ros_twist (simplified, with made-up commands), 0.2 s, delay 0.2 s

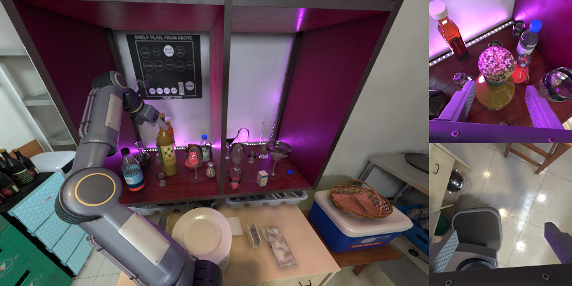R 333 -269 505, 17 0 -99, 0 -100 0, 110. L 136 697 589, 55 28 -79, 45 -89 0, 64. Base. Head 58 30. Camera 19 78 840, 47 73 -50, 84 -54 0

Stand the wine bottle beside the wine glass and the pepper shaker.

right_twist: {linear: {x: 0.000, y: 0.000, z: 0.000}, angular: {x: 0.00, y: 0.00, z: 0.00}}
right_gripper: {position: 0.110}
left_twist: {linear: {x: 0.044, y: 0.033, z: -0.006}, angular: {x: 0.01, y: -0.05, z: -0.07}}
left_gripper: {position: 0.051}
cmd_vel: {linear: {x: 0.000, y: 0.000}, angular: {z: 0.00}}
head: {pan: 0.00, tilt: 0.00}
